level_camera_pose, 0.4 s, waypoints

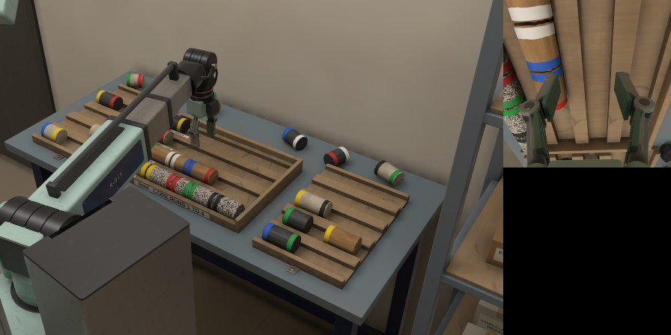R -124 1002 1489, 0 100 0, 57 0 82, 60. Base. Camera 1082, 1 60 80, 100 -1 0
R469750622500600500557500582060 B500500500

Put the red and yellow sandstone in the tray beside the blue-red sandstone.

R469750665500600500559500580060
